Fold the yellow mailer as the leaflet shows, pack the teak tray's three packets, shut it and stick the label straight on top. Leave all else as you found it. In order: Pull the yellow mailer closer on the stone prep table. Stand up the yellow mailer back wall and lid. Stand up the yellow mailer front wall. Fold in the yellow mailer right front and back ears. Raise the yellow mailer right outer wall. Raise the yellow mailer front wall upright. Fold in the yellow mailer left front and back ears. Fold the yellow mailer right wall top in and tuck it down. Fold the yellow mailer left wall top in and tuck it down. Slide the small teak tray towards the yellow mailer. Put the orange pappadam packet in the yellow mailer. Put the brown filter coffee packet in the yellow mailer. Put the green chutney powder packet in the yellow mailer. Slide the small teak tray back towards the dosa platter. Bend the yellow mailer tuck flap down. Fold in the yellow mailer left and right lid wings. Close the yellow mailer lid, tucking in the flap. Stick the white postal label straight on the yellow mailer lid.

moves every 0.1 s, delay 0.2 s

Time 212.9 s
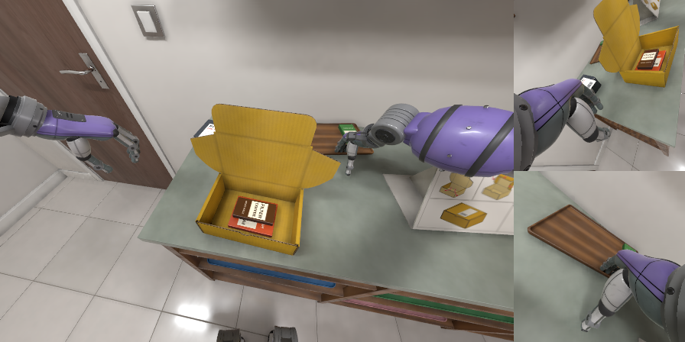C550 R574608351499600491508509599096t515488623i521607624m503609625r488607621e611538270 L420573318500600500423500436039t515480624i521426625m504426625r487425622e374532236 E500550

R489501487499502500500i500498501m501496501r500499501
R490501487499503500500m501496501
R490501488r500499500e501497500
R490500488499502500500
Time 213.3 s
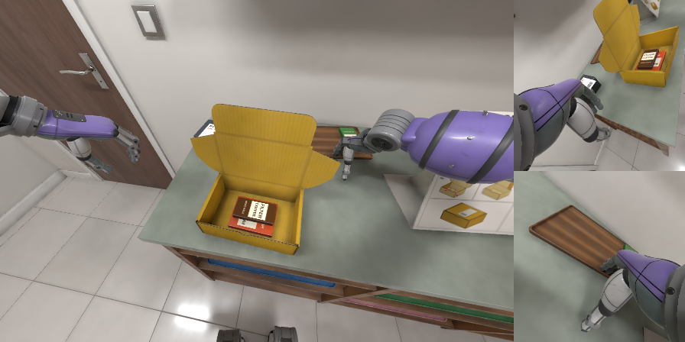C550 R570608346499600491512509599096t515488623i521606624m504607625r487607622e612538268 L420573318500600500423500436039t515480624i521426625m504426625r487425622e374532236 E500550

R493495492
R497489498
R500485503
R502485505t500501501r500499500
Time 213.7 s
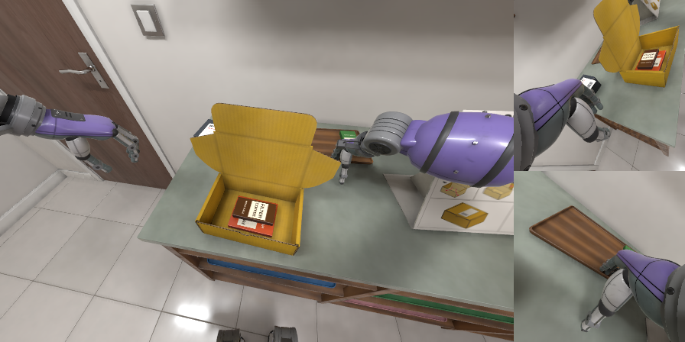C550 R567605343499600490514510599096t515488623i521605624m504604625r488607622e613537268 L420573318500600500423500436039t515480624i521426625m504426625r487425622e374532236 E500550

R509488515501500499500t500498499i500503498m500504498r500503499
R517491527502499498500t500501501i501500500m500501500r500499500
R520493534502499497500t500496498i500505497m500506498r500505497
R522494535502499497500t500498499i500504498m500503499r500502499
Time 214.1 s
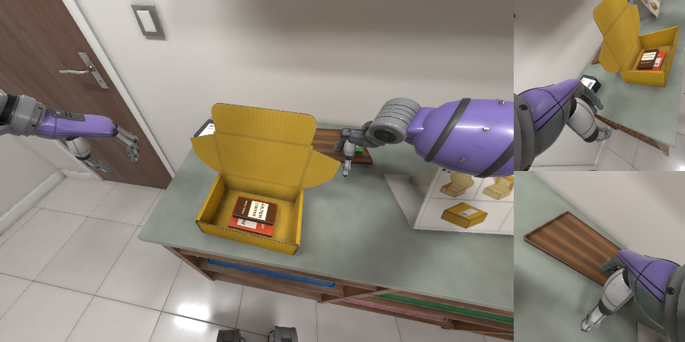C550 R570601349500600491513509599096t515487623i521604625m504606624r487608621e612535270 L420573318500600500423500436039t515480624i521426625m504426625r487425622e374532236 E500550

R521494535503499496500t500494497i500508496m500506497r500506497
R522493535503499496500t500498499i500505497m500501499r500501499e488496515
R521493535503499496500t500494497i500510495m500505497r500505497
R522493534504499497500t500499499i500507496m500501499r500501499
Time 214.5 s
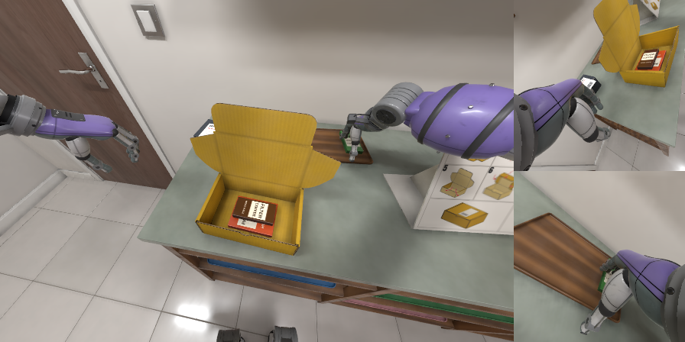C550 R580598364505600494512506599096t515483620i521607624m504611622r487612619e607535276 L420573318500600500423500436039t515480624i521426625m504426625r487425622e374532236 E500550

R522494534504499497500t500495497i500511494m500506497r500506496
R520495531503499497500t499496497i500509494m500504497
R512496521502499497500i500507495
Rt500498499i501505496
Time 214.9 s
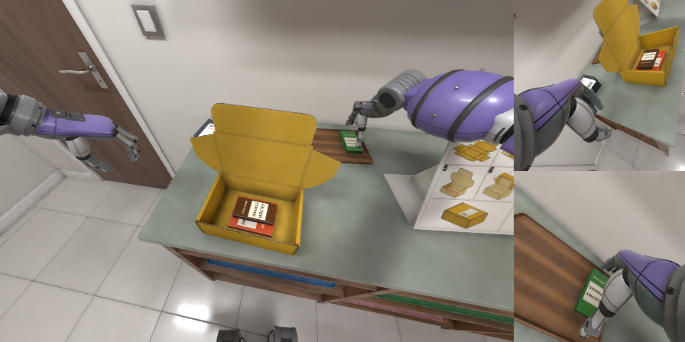C550 R588595377509600498511501599096t515478618i521613621m504616619r487617615e601535282 L420573318500600500423500436039t515480624i521426625m504426625r487425622e374532236 E500550

R501500501i501504497
Ri501504497
R500502500500500499500i500505496m500501500
R500513501499500493500t500499499i500506495r500501500
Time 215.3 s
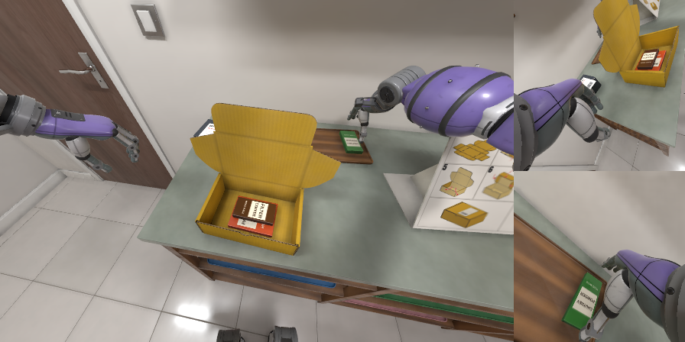C550 R590595380511599499510500599096t515477617i521615620m504617618r487618614e599535284 L420573318500600500423500436039t515480624i521426625m504426625r487425622e374532236 E500550

R501524502499500488500i500506496
R500529502499500489500i500505496
R500526501e491508505
R500520500500500498500i500504497
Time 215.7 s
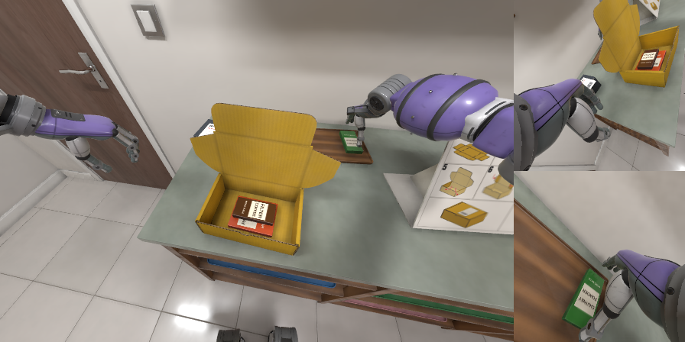C550 R590602380522597498510500599096t515476616i521617619m504618618r487619614e596538286 L420573318500600500423500436039t515480624i521426625m504426625r487425622e374532236 E500550

R501513500i500504497
R500510500
R500507500
Ri501504497
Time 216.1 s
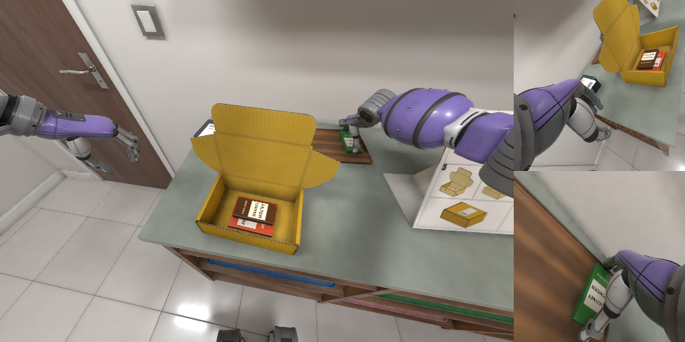C550 R591609380524597497510500599096t515476616i521617619m504618618r487619614e594540287 L420573318500600500423500436039t515480624i521426625m504426625r487425622e374532236 E500550

R500502500i501505496
Ri502505495
Rt500501501i501495502m500497502r500497502
Rt500508505i501487506m500492505r500491506
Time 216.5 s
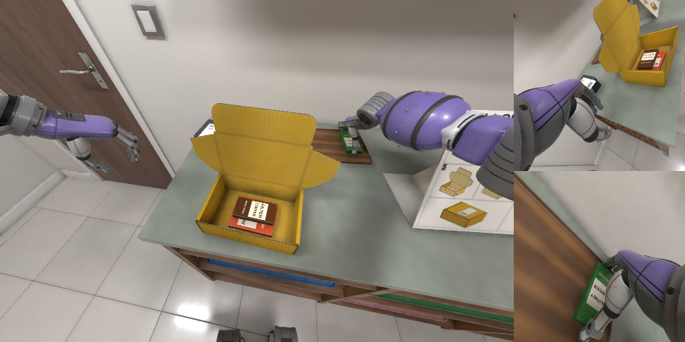C550 R591610380524597498510499599096t515476616i520619618m504618618r487619614e594541287 L420573318500600500423500436039t515480624i521426625m504426625r487425622e374532236 E500550

Rt500512507i501490506m500488507r500488507
Rt500506504i501488506m500495503r500494503
Rt500502499i500491503m500499499
Rt501513503i500488504m500497499r500497501
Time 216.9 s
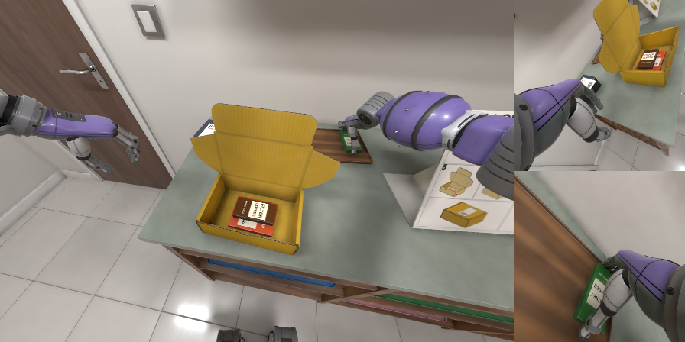C550 R591609381524597499510499599096t515478619i521614621m504612623r487611620e594541287 L420573318500600500423500436039t515480624i521426625m504426625r487425622e374532236 E500550

Ri500490503m500498499r500499500
Rm500498500r500498501
Rt500513504
Rt500514504i500489504m500497501
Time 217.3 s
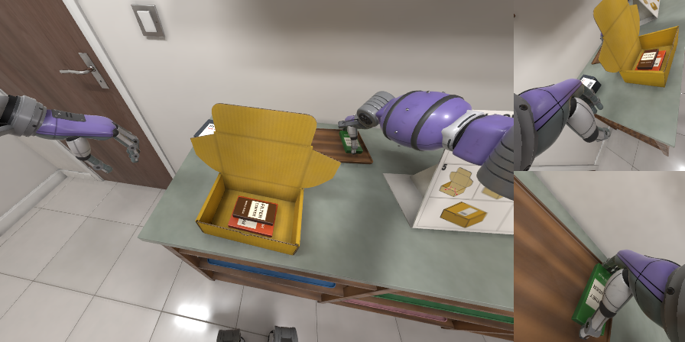C550 R590609381524597499510498599096t515480619i520613621m504611622r487610620e594541287 L420573318500600500423500436039t515480624i521426625m504426625r487425622e374532236 E500550

Rt500515504r500497501
hold
Rt500517505i501488504m500496501
hold
Rt500519505i501487504m500495501r501496501
R501503499t500521505i500487504
R499494499
R497482498t500522505i500485505m500494501
R490468494499499503500t499523505m500493501
R483462486499496506500t500520503i501483504m500493502r500495501
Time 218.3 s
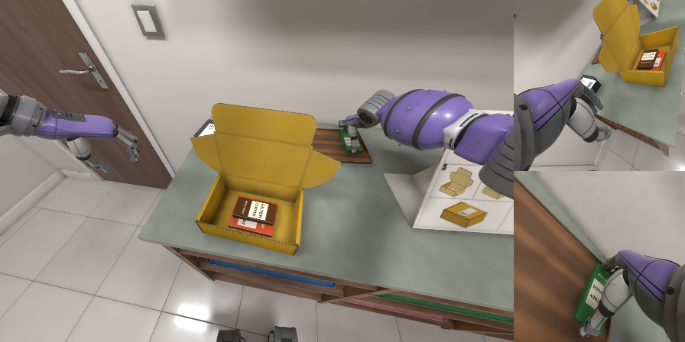C550 R590606380524597499510499599096t515488622i520606624m504608623r488606621e595539287 L420573318500600500423500436039t515480624i521426625m504426625r487425622e374532236 E500550

R478457478499492508500t500511501m500495502r500497501e525478479
R479461470499488509500t500509502m500494503e527480476
R484471466498484507500t500481499i500518496m500504501r499504500
R492484476499488504500t500485499i500515496m499500500r499498499
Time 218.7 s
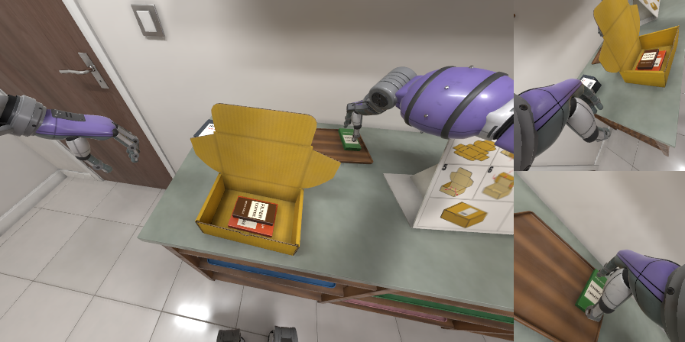C550 R582590372515599500500500600069t515509625i521585629m504600625r488603622e604532279 L420573318500600500423500436039t515480624i521426625m504426625r487425622e374532236 E500550

R497495489499494502500t500484498i500516496m500505499r500503499
Rt500493499
R500500500
Rr500501500
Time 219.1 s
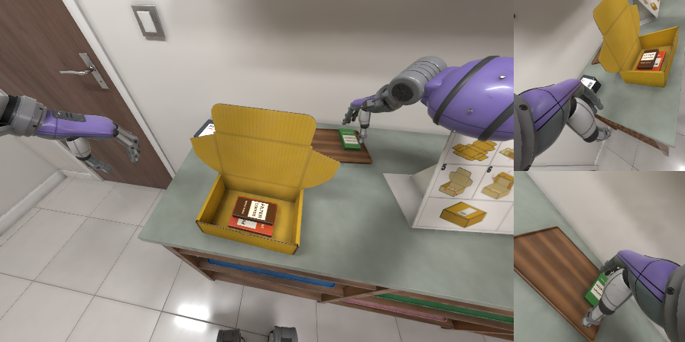C550 R579586366511599501489501599096t515490624i521602625m504604625r488606621e609530274 L420573318500600500423500436039t515480624i521426625m504426625r487425622e374532236 E500550

R500500500
R501503502500504501500t500499500
R503507504499511502500
R505510505498517503500
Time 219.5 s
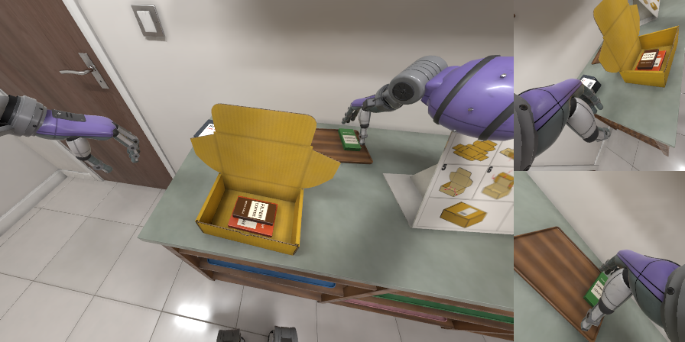C550 R580587366511599500491501600096t515488623i521604625m504605625r488607621e609530274 L420573318500600500423500436039t515480624i521426625m504426625r487425622e374532236 E500550

R505511506498519504500
R505511506498519504500
R505510505498518503500t500501500r500499500
R505510505498518503500t500499500i500502499m500501500r500500501
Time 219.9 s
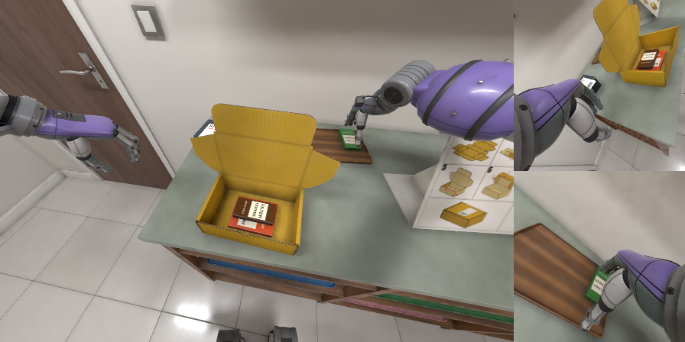C550 R581591368505600495516504599096t515488623i521604625m504605625r488607621e606532278 L420573318500600500423500436039t515480624i521426625m504426625r487425622e374532236 E500550

R505511505498518503500r500501500
R505513505498517504500r500501500
R505515505498517504500e489504510
R504517504499513502500e491504507
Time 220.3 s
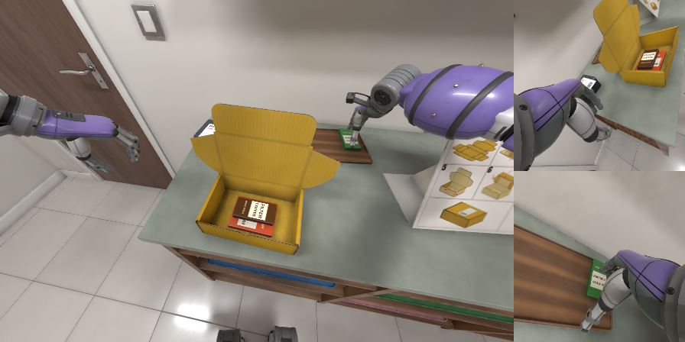C550 R583595370498600492539508592096t515487623i521602625m504606625r488607622e602534281 L420573318500600500423500436039t515480624i521426625m504426625r487425622e374532236 E500550

R501517502t500501500
R500517500500501500500
R500512500
R497507499500500500500
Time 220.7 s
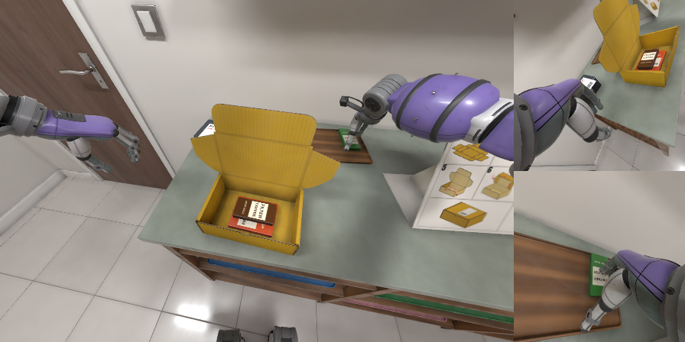C550 R584602371495599491550510586096t515488623i521602626m504606625r488607622e599537284 L420573318500600500423500436039t515480624i521426625m504426625r487425622e374532236 E500550

R492503497
R487502495
R486501494
R486501495m500498501
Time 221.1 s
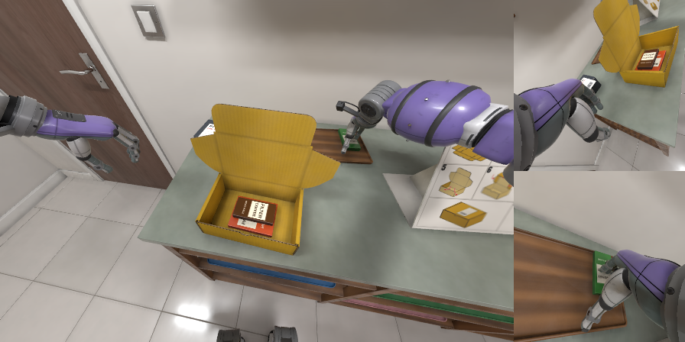C550 R581604370495600492550510586096t515488623i521602626m504608625r488607622e599538284 L420573318500600500423500436039t515480624i521426625m504426625r487425622e374532236 E500550

R486501495
R485501494
R486501494m500497501
R486501495
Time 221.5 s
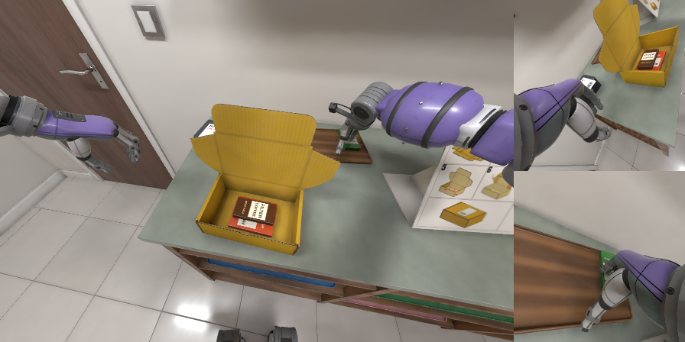C550 R576604368495600492550510586096t515488623i521602626m504608625r488607622e599538284 L420573318500600500423500436039t515480624i521426625m504426625r487425622e374532236 E500550

R486501495m501497501
R486502495e497497503
R486500495m500501500
R489496496
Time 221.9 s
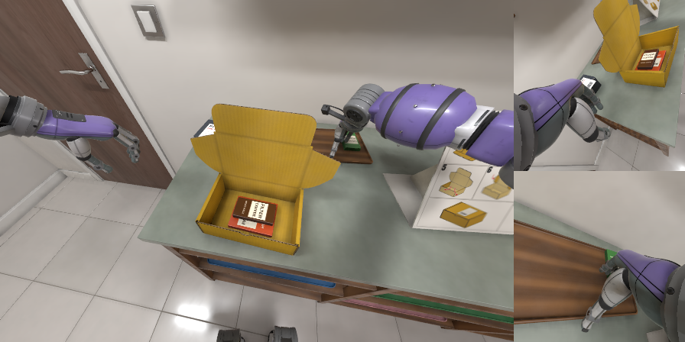C550 R570604366495599491550510586096t515488623i521602626m504605626r488607622e598538285 L420573318500600500423500436039t515480624i521426625m504426625r487425622e374532236 E500550

R495490498m500501499
R499486500
R501486500t500501501i501503500m500498500r500498500
R502489503500497500500t500497499i501507497m500503499r500502499
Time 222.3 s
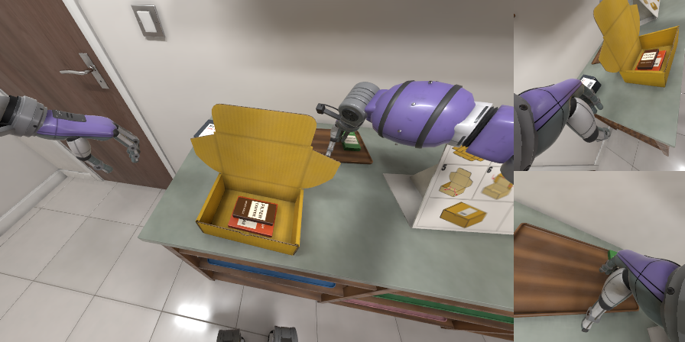C550 R567601365495599491550510586096t515488623i521602626m504606625r488607622e598536285 L420573318500600500423500436039t515480624i521426625m504426625r487425622e374532236 E500550

R504492508502493499500t500497499i500505498m500499500r500498500
R506496511503490499500t500496498i500505498m500504498r500504498
R507498512503488499500t500496498i500503499r500503499
R507498512503488499500i500504498m500506498r500506497
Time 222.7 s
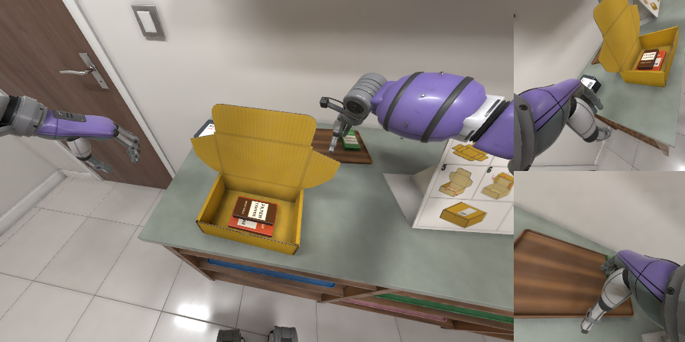C550 R569598368496600493542508590096t515486622i521608623m504606625r488607621e599535284 L420573318500600500423500436039t515480624i521426625m504426625r487425622e374532236 E500550

R506497512503488499500t500495498i500504498
R506497511503488499500t500498499i500502498m500503498r500503498
R507498511503489499500t500496498i500504497m500503497r500504498
R507498512503489500500t500498499i500501499m500501499r500501499
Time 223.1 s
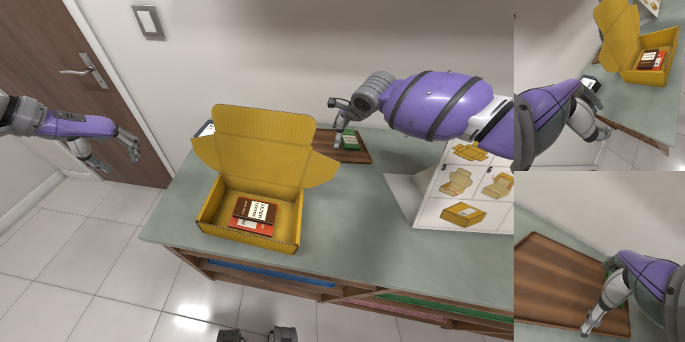C550 R571597373499600496526504596096t515481620i521612621m504612622r488613618e599535284 L420573318500600500423500436039t515480624i521426625m504426625r487425622e374532236 E500550

R506497512503489500500t500496497i500506496m500506496r500506496
R505498509502491499500t499495496i500505496m500506496r500506496
Ri500505497
Rt500497498
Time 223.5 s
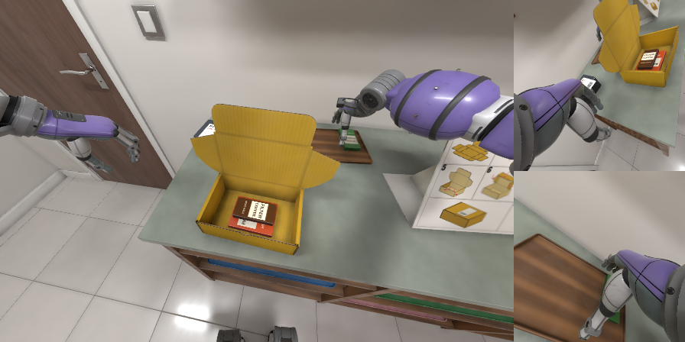C550 R574596377500600500512500599096t515477617i521617617m504618618r488618614e599536284 L420573318500600500423500436039t515480624i521426625m504426625r487425622e374532236 E500550

hold
Rt501500500i500499500
R510502504500500496500r500499500
R526506511499501489500e491497508
R535511515498501485500m500499501r500499501
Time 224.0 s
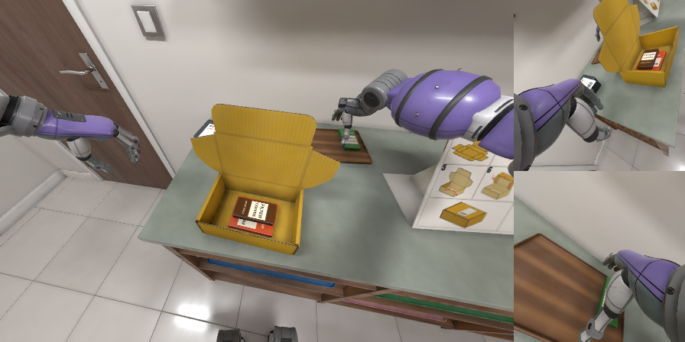C550 R575596378502600500511500599096t515475615i521618616m504620617r488620613e599536284 L420573318500600500423500436039t515480624i521426625m504426625r487425622e374532236 E500550

R534514515498501485500i500500501
R525518511499501489500
R513521505
R504519501
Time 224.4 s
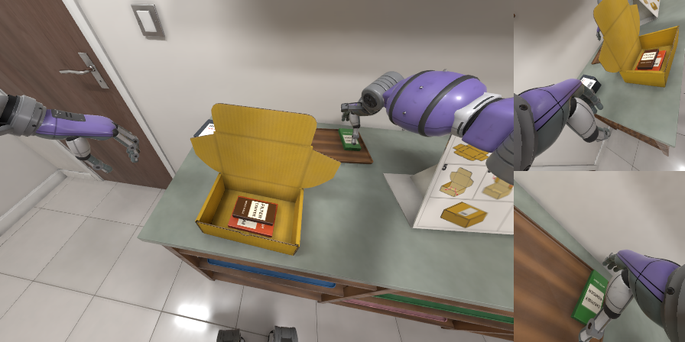C550 R589601383520598497512501599096t515475616i521619617m504619618r488619614e592537289 L420573318500600500423500436039t515480624i521426625m504426625r487425622e374532236 E500550

R500514500
R499509501
R500508500500500499500
R500506498
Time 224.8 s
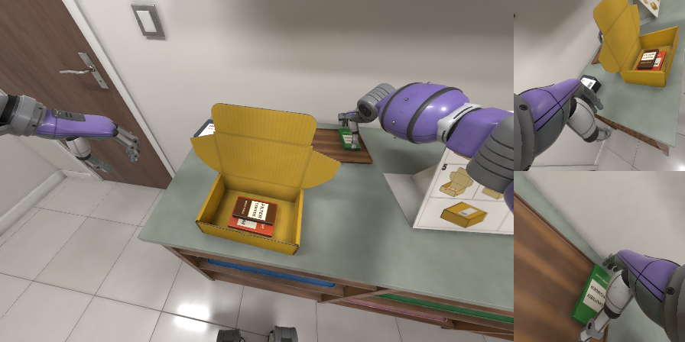C550 R590607384522598497512500599096t515475616i521618617m504619618r488619614e591540289 L420573318500600500423500436039t515480624i521426625m504426625r487425622e374532236 E500550

R499503494
R499501491
R499501490
R498501490
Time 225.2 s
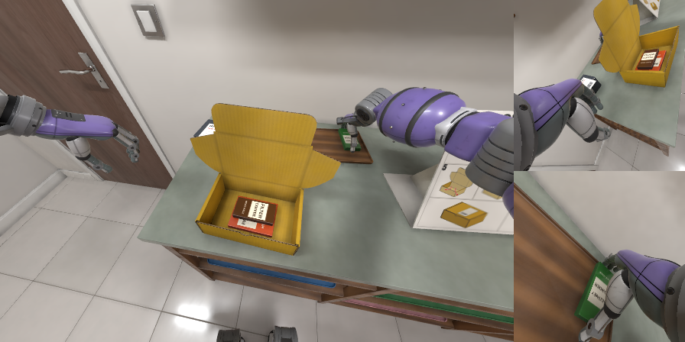C550 R590609382523597497512500599096t515475616i521619617m504619618r488619614e592541288 L420573318500600500423500436039t515480624i521426625m504426625r487425622e374532236 E500550

R499501491
R499500491
R499500491
R499501494
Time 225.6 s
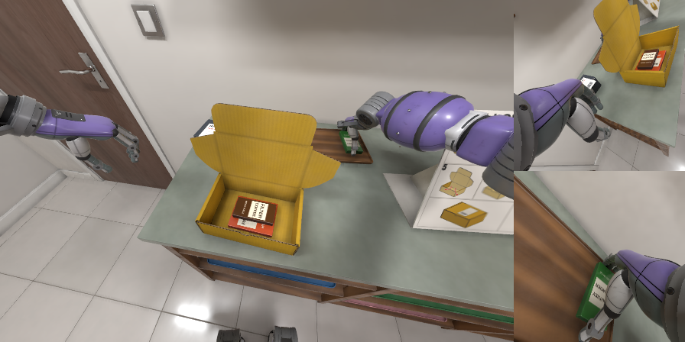C550 R589609378523597497512500599096t515475616i521619617m504619618r488619614e596540286 L420573318500600500423500436039t515480624i521426625m504426625r487425622e374532236 E500550

R500504499
R500504502e496499504
R500502502
hold
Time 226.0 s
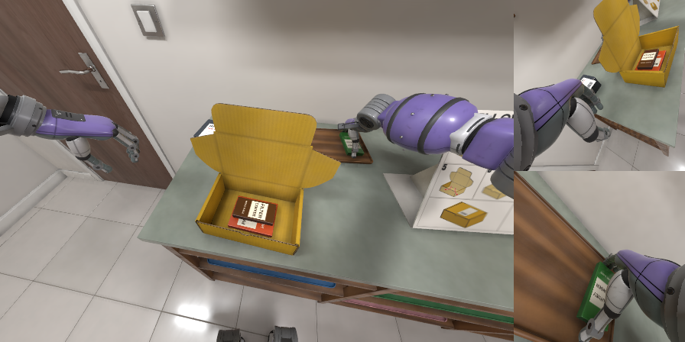C550 R589610377523597497512500599096t515475616i521618617m504619618r488619614e597540285 L420573318500600500423500436039t515480624i521426625m504426625r487425622e374532236 E500550

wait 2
R500502500
Rt500502501i500495503m500497502r500497502
R500502499t500508505i500490506m500492505r500491505
Rt500512507i500489506m500488507r500488507
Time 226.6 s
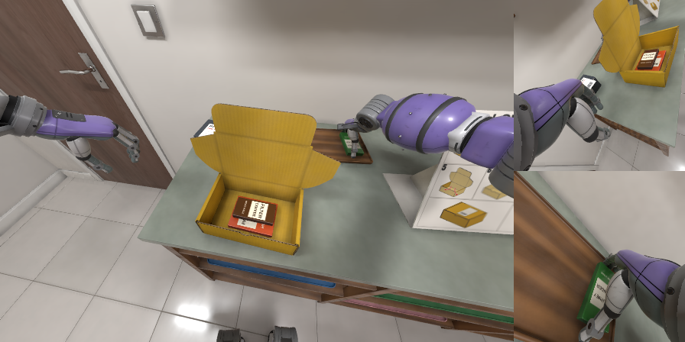C550 R589611377523597497512500599096t515475616i521618617m504619618r488619614e596540285 L420573318500600500423500436039t515480624i521426625m504426625r487425622e374532236 E500550

Rt500508505i500498501m500493504r500495503
Rt500507502i500494502m500501498r500499500
Rt501518505i500490503m500499498r500497501
Rt501524505i500485504m500496499
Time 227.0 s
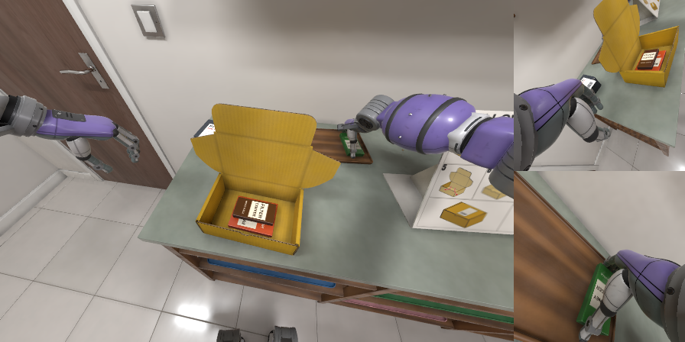C550 R589610377523597498512500599096t515477618i521614620m504612623r488613619e597540285 L420573318500600500423500436039t515480624i521426625m504426625r487425622e374532236 E500550

Ri500485505m500494501r500496501
Rt500523505i499481506m500491502r500495502
Rt499522505m500490503
Rr500495502
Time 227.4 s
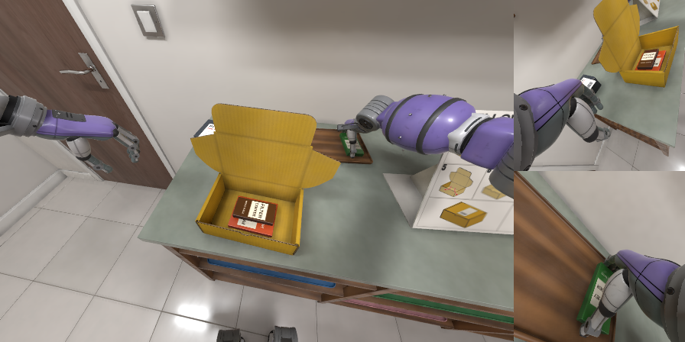C550 R589611377523597498512500599096t516482619i521613620m504613621r487614618e597540285 L420573318500600500423500436039t515480624i521426625m504426625r487425622e374532236 E500550

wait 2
R499491500
R496480499499500501500t497523505i500481506r501495501
R490465496500498503500
R484459489500496506500
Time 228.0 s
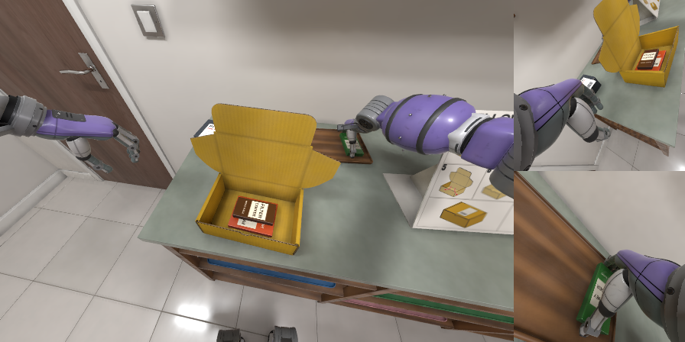C550 R589608377523597497512500599096t516481619i521613620m504612622r487613619e597539285 L420573318500600500423500436039t515480624i521426625m504426625r487425622e374532236 E500550

R481456482500491508500t497523505r501497501
R481460475499487508500e523481478
R485468469499483507500
R489478466498481505500
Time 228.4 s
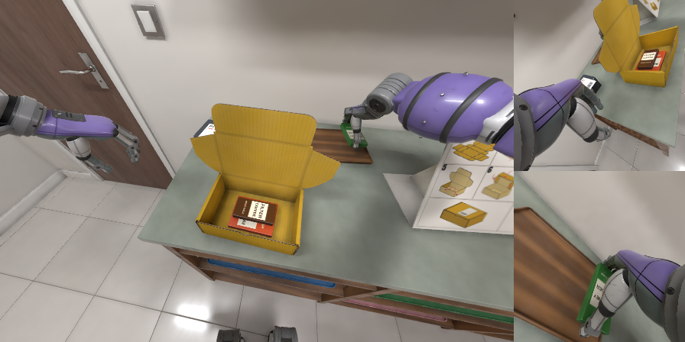C550 R582593371515599499503500600096t515481619i521613620m504612622r488613618e606532278 L420573318500600500423500436039t515480624i521426625m504426625r487425622e374532236 E500550

R493485465498480503500
R495488466498480503500
R496489465499479503500
R496489466499479503500
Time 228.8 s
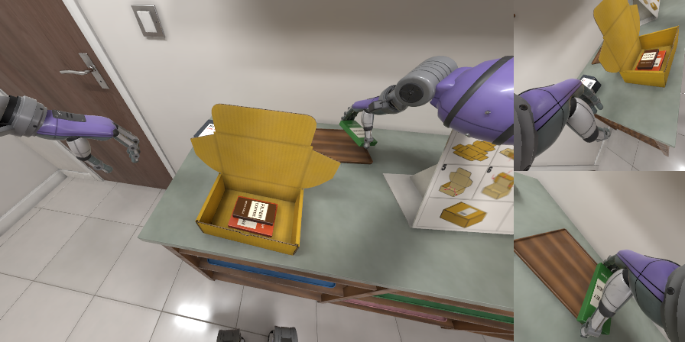C550 R578584358509600501477501597096t515481619i521613620m504612622r488613618e614529266 L420573318500600500423500436039t515480624i521426625m504426625r487425622e374532236 E500550

R495488465498479503500t499522505r500496501
R495489465498479503500
R495489466498480503500
R496490465498480502500
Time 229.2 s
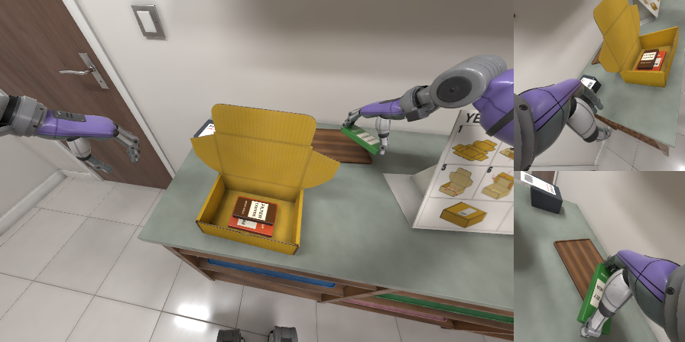C550 R576579344505600501450501587096t515481619i521613620m504612622r488613618e620529256 L420573318500600500423500436039t515480624i521426625m504426625r487425622e374532236 E500550

R496491462499479502500
R495493459499479502500
R494496455499480502500
R493500450498480502500
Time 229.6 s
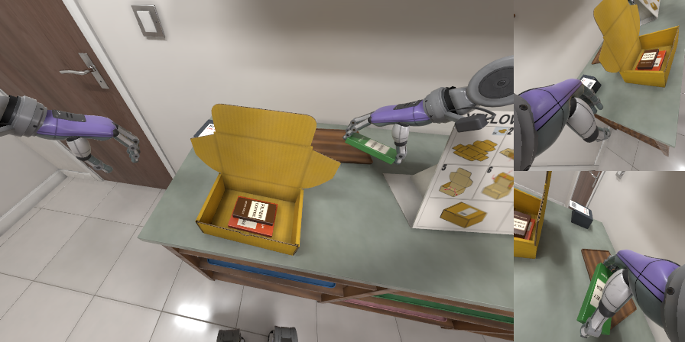C550 R574575329502600501428501569096t515481619i521613620m504612622r488613618e623529245 L420573318500600500423500436039t515480624i521426625m504426625r487425622e374532236 E500550

R492505445499480501500
R492508443499481500500
R489510444499482500500
R483509448499483501500t500522505r500497501e502501472
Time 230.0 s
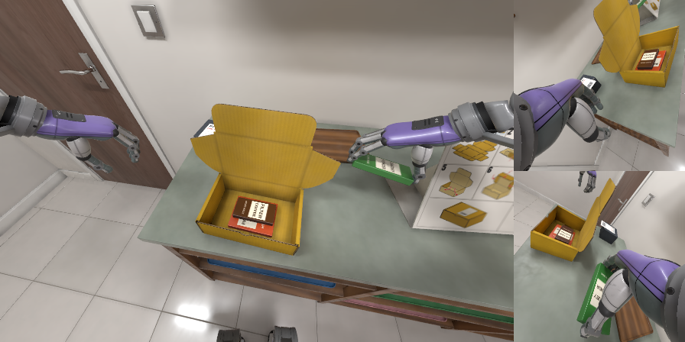C550 R571576308501600501411500547096t515481619i521613620m504612622r488613618e626528231 L420573318500600500423500436039t515480624i521426625m504426625r487425622e374532236 E500550

R468508463499487501500
R454507480499491500500
R445505498499495500500
R442504507e494502555
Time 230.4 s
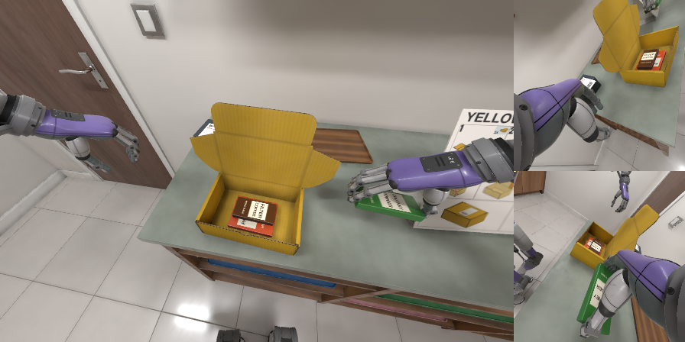C550 R561578290500600501404500528096t515481619i521613620m504612622r487613618e626528227 L420572318500600500423500436039t515480624i521426625m504426625r487425622e374532236 E500550

R442503511e488500560
R442502511500499500500e483497563
R442504511500499501500
R443503512
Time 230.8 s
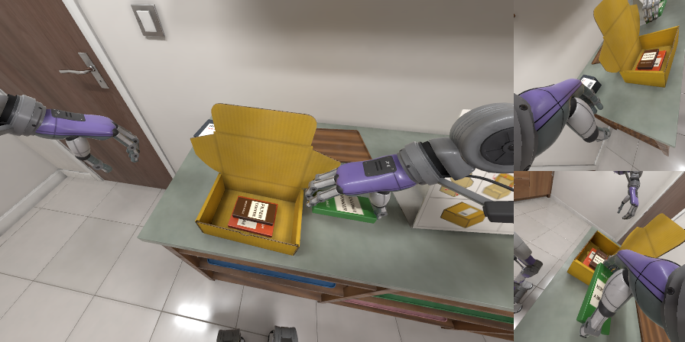C550 R538581293501600500403501524096t516481619i521613620m504612622r487613618e621530252 L420573318500600500423500436039t515480624i521426625m504426625r487425622e374532236 E500550

R442506512505500500500
R443511510510500498500
R445516509515500497500
R449517507517500497500t499521505m501491502
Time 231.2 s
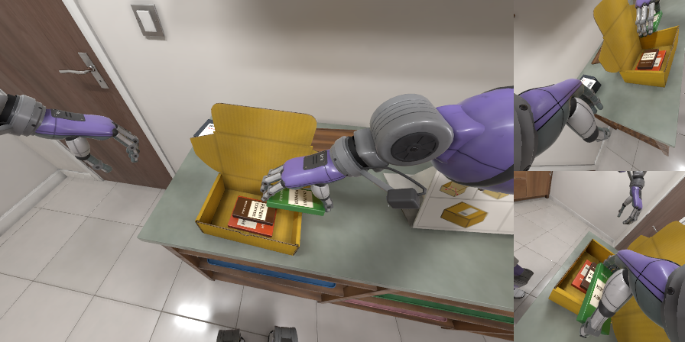C550 R514583298502600503403501523096t516481619i521613620m504612622r487613618e607531276 L420573318500600500423500436039t515480624i521426625m504426625r487425622e374532236 E500550

R466512505513500498500
R486504502
hold
R501500500
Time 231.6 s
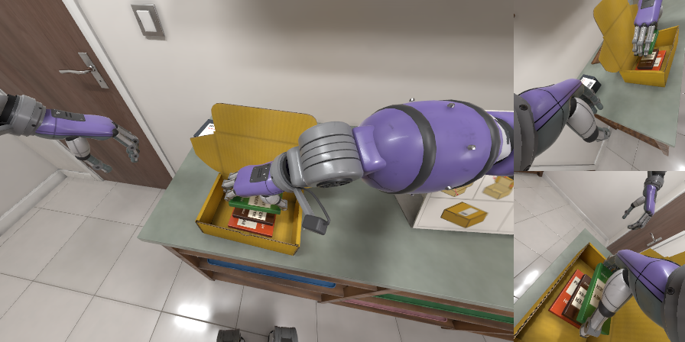C550 R498588301506598521403501523096t516481619i521613621m504612622r487613618e594535288 L420573318500600500423500436039t515480624i521426625m504426625r487425622e374532236 E500550

hold
hold
R500513500e500505499
R501525499
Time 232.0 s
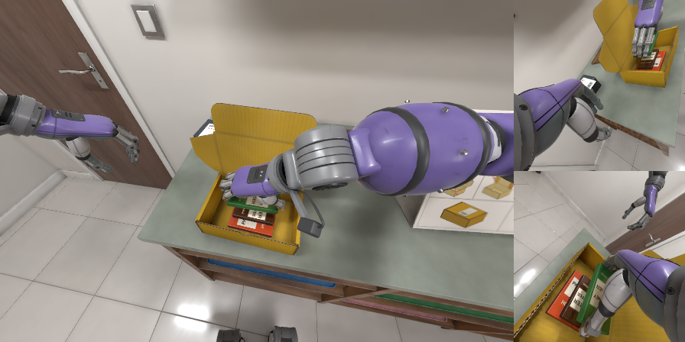C550 R498588301505598521403500523096t516481619i521613621m504612622r487613618e593535288 L420573318500600500423500436039t515480624i521426625m504426625r487425622e374532236 E500550

R501529498
R500525499
R500518500
R500512500t498515504i499486505m500493502
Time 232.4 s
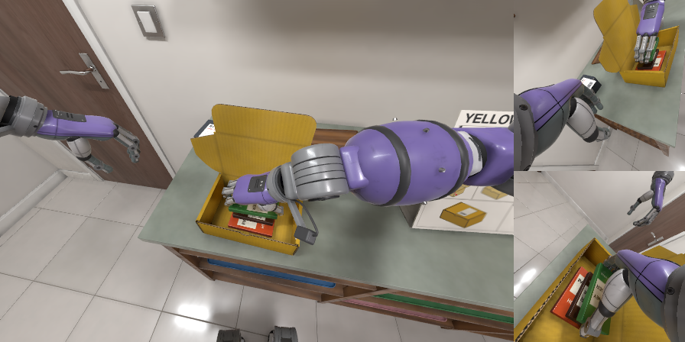C550 R498598301505598521403500523096t516481619i521613621m504612622r487613618e593542287 L420573318500600500423500436039t515480624i521426625m504426625r487425622e374532236 E500550

R500505500t499505502i500495502m500498501r500499500
R500502500t500499500i500500499m500501500r500501500
R500500500t500499499i500501499m500501499r500502499
Rt499499499i500501499m500502498r500502498
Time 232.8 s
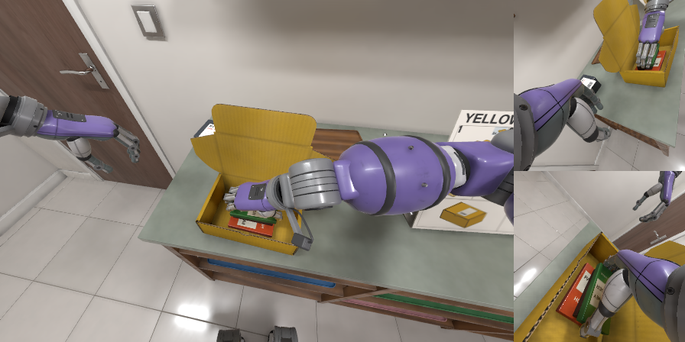C550 R498602301505598521403500523096t515480619i521614620m504613622r487613618e593544287 L420573318500600500423500436039t515480624i521426625m504426625r487425622e374532236 E500550

Rt503498499i500502499m500502498r500503498
Rt501497498i500503498m500503497r500503498
Rt498498499i500503498m500503498
Rt498499499
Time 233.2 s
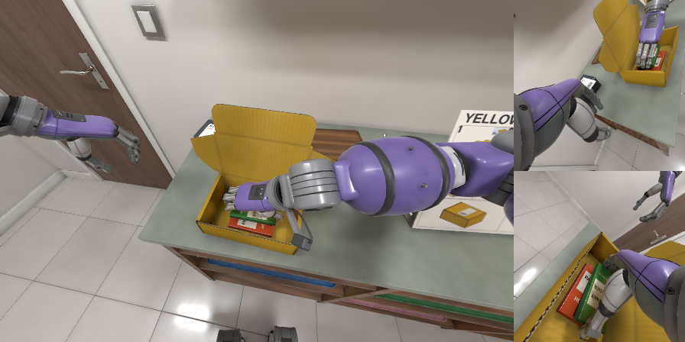C550 R498602301505598521403500523096t517478618i521616619m504615620r487616616e593544287 L420573318500600500423500436039t515480624i521426625m504426625r487425622e374532236 E500550

hold
Ri500499500
Ri500499500
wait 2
R500487500
R502473500499500500500
